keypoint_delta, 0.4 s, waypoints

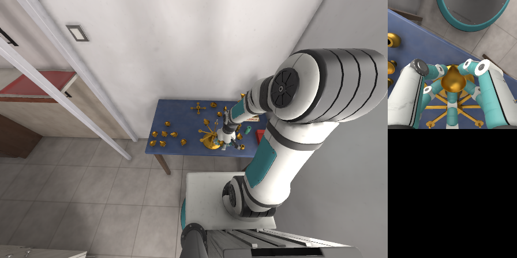R 181 723 371, 1 100 -1, -89 1 45, 33, tips 0 -25 146, 26 -9 146, 15 20 146, -14 19 146, -21 -7 146. Base. Camera 846, 0 83 55, 100 0 0

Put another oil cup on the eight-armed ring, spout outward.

R500500500504500498495500502t500498500i503499501m500501500r500501500l497499501 B500500500
